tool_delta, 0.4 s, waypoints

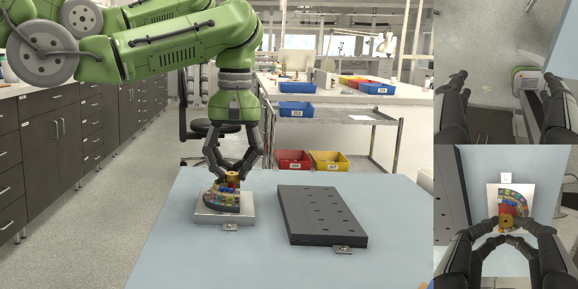R 33 224 728, 0 100 0, -100 0 2, 19, tips 18 -17 147, 18 18 146, -18 4 142, -18 -7 143. L -53 141 1153, 0 100 0, 8 0 -100, 126, tips 18 74 147, 18 -74 147, -18 -74 147, -18 74 147. Base. Camera 298, 1 24 97, 100 -2 0

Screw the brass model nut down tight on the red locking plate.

R507487500500501605485t500516493i500478491m500490495r500510495 L500500500 B500500500
